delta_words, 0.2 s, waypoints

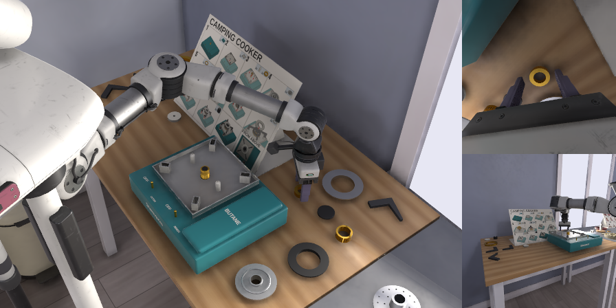R 182 1065 969, 0 100 0, -8 0 100, 62. Base. Camera 1089, 0 70 72, 100 1 0

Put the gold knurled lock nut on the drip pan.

R down 12 away 1 close 40 B501500500
